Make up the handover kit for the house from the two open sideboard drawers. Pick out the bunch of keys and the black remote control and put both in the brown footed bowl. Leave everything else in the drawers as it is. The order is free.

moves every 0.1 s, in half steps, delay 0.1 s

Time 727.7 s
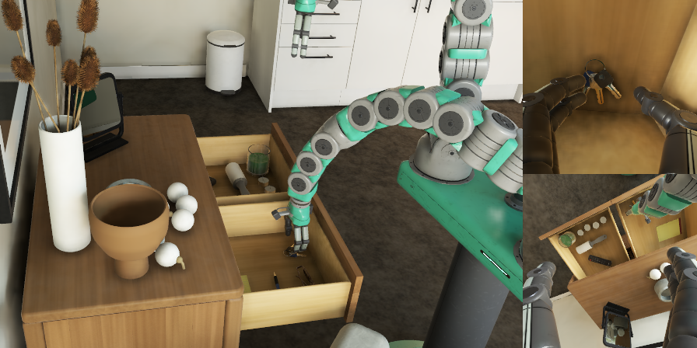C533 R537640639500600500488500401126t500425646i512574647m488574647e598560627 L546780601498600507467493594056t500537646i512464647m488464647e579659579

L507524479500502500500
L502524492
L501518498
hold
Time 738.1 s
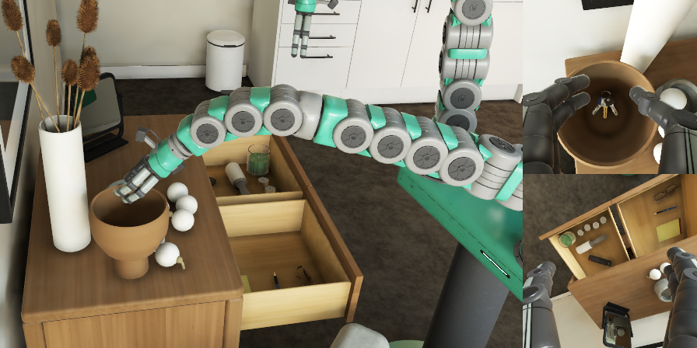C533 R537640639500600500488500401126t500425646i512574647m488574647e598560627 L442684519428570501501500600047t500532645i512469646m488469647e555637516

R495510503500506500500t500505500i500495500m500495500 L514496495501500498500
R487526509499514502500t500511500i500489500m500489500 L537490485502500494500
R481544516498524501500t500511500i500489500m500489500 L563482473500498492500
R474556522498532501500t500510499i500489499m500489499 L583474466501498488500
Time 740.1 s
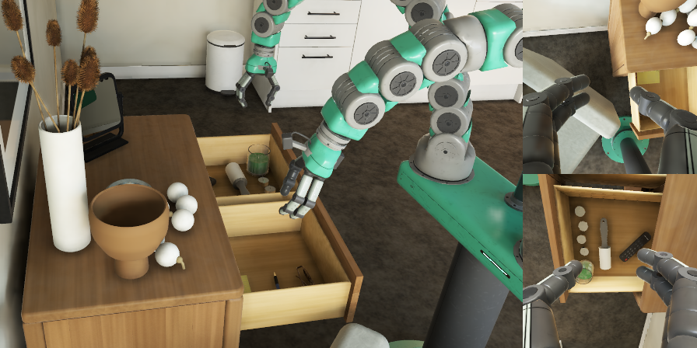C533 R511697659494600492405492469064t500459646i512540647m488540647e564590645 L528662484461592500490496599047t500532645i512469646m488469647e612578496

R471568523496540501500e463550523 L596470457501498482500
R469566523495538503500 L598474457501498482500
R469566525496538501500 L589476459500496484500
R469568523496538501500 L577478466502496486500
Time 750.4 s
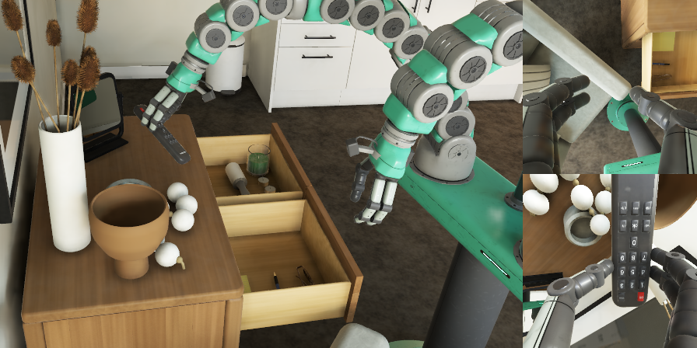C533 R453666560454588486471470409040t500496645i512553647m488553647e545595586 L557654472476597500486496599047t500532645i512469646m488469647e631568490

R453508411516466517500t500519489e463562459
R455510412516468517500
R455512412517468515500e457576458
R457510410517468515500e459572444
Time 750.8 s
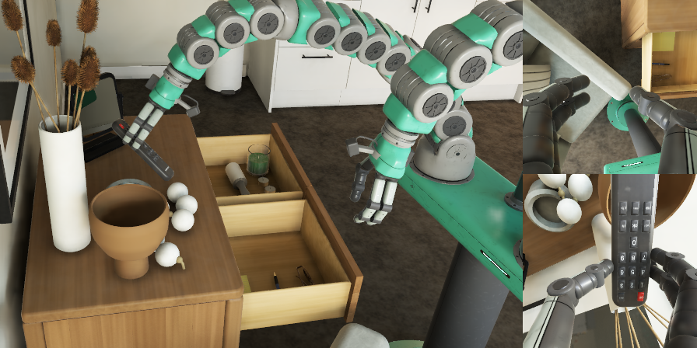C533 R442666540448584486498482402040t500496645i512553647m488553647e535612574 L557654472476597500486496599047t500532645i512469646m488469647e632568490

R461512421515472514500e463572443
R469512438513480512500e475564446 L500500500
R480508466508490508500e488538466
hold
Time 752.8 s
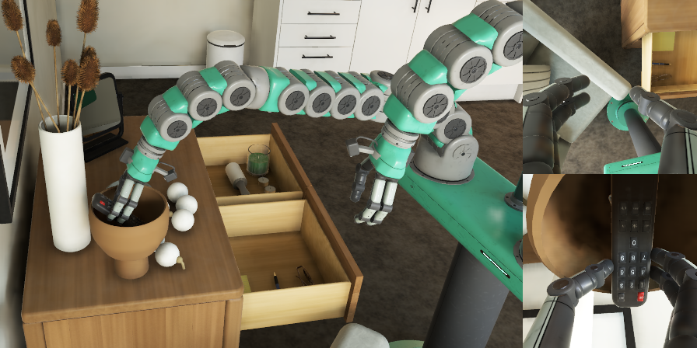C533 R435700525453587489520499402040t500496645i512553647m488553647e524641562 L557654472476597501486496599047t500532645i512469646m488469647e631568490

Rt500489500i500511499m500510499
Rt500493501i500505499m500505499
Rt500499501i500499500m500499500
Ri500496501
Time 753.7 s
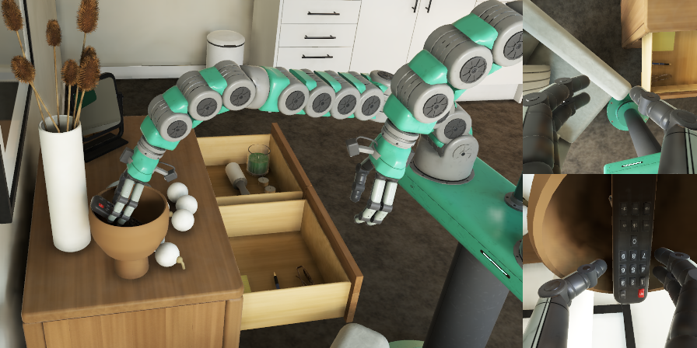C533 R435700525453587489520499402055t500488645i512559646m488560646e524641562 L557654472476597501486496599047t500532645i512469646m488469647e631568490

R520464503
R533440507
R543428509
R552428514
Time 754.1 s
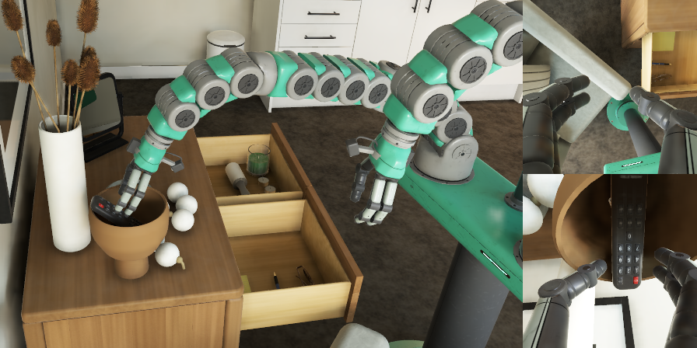C533 R440692525452587489520499402055t500488645i512559646m488560646e528632563 L557654472476597501486496599047t500532645i512469646m488469647e631568490

R557438519
R564452523
R567462528
R574470532
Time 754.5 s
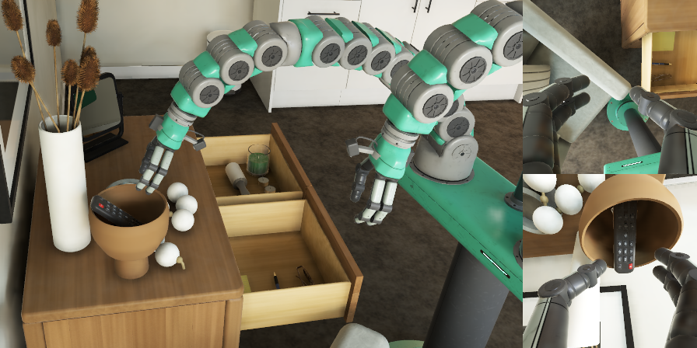C533 R454679530452587489520498402055t500488645i512559646m488560646e544608565 L557654472476597501486496599047t500532645i512469646m488469647e631568490

R580470535
R590470536
R592470536
R588472535503500497500
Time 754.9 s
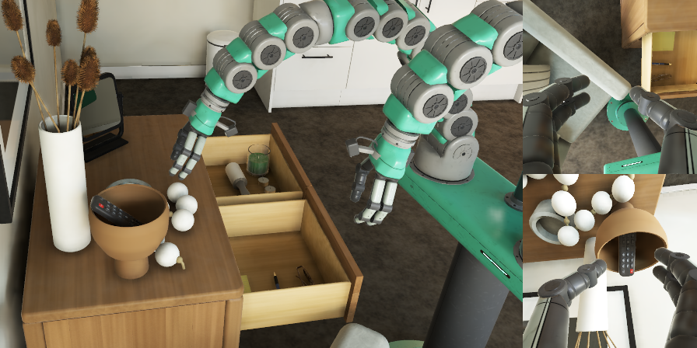C533 R469674537451587488520498402055t500488645i512559646m488560646e556596567 L557654472476597501486496599047t500532645i512469646m488469647e631568490

R577474530
R562482524
R536488513
hold
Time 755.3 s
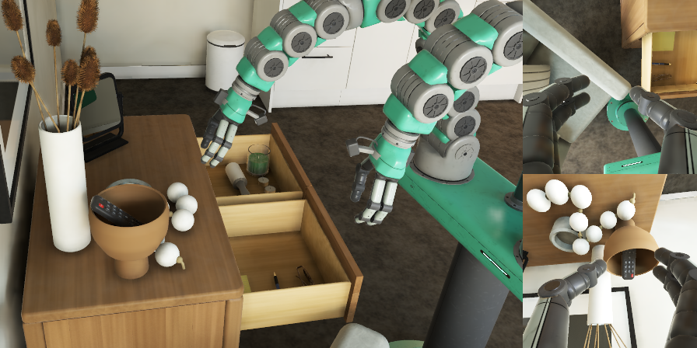C533 R483670544452587489520499402055t500488645i512559646m488560646e571586571 L557654472476597501486496599047t500532645i512469646m488469647e631568490

hold
hold
hold
hold
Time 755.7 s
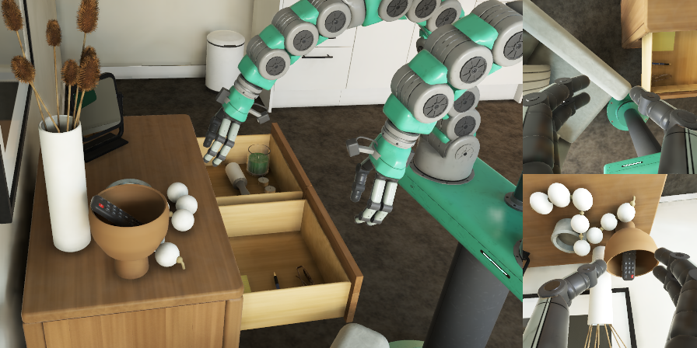C533 R484669543453587489520499402055t500488645i512559646m488560646e572585571 L557654472476597501486496599047t500532645i512469646m488469647e632568490

hold
hold
hold
hold
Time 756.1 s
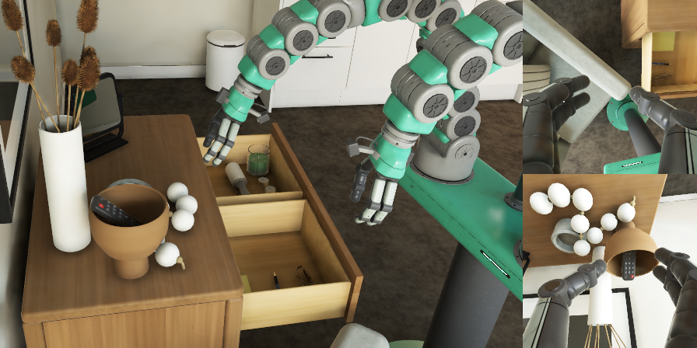C533 R484669543453588489520499402055t500488645i512559646m488560646e572585571 L557654472476597501486496599047t500532645i512469646m488469647e632568490

hold
hold
hold
hold
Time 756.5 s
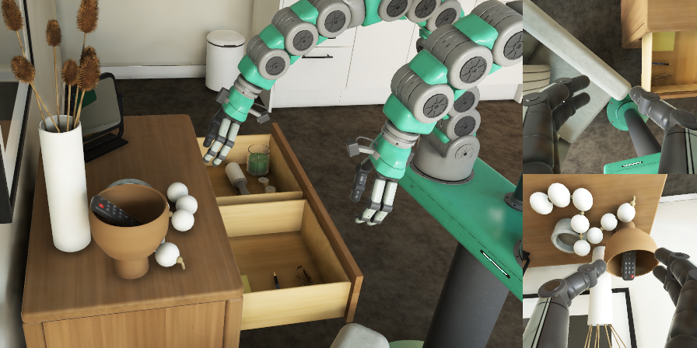C533 R484669543453588489520499402055t500488645i512559646m488560646e572585571 L557654472476597501486496599047t500532645i512469646m488469647e632568490

done
